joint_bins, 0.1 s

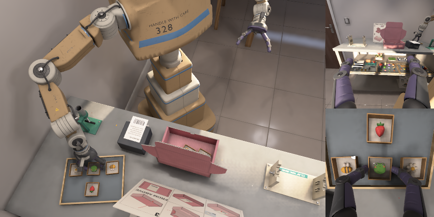R joints 78 78 -98 81 -58 -7 -148, 363 -606 22, 21 -12 -97, -49 -87 0, 51, tips 0 -34 146, 0 34 146. L joints -41 31 39 118 -56 35 121, 273 309 150, 67 -74 -7, -74 -67 8, 126, tips 0 75 146, 0 -74 147. Torso joints 557. Base. Camera 812 -401 1060, -46 17 -87, 49 87 -9

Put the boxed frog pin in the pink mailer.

132 130 130 130 122 128 128 71 128 128 128 128 127 128 128 128 128 128 128 128 128 255 128 128 128 128 128 128 128 128 128 128
